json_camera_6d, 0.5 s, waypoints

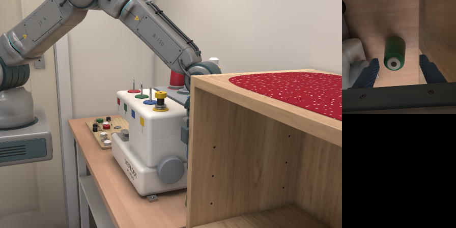R 67 136 833, -2 96 27, 39 25 -88, 71. Camera 1160, 2 -96 -27
{"arm": {"position": [0.067, 0.136, 0.833], "rotation": [0.919, -0.088, 0.384, 0.394, 0.253, -0.884], "gripper": 0.071}}

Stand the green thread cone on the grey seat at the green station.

{"arm": {"position": [0.067, 0.151, 0.837], "rotation": [0.919, -0.089, 0.384, 0.393, 0.253, -0.884], "gripper": 0.071}}
